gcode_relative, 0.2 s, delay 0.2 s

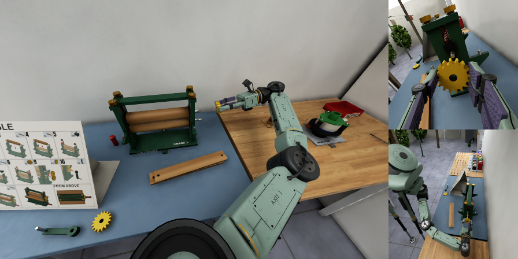R 720 -226 174, 0 98 -20, 94 -7 -33, 47. Base. Camera 237 -15 514, 72 -13 -68, -18 -98 0

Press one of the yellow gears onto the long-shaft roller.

G91 G1 X0.3 Y2.7 Z-27.2 A3.6 B-6.3 C0.5 S37.5
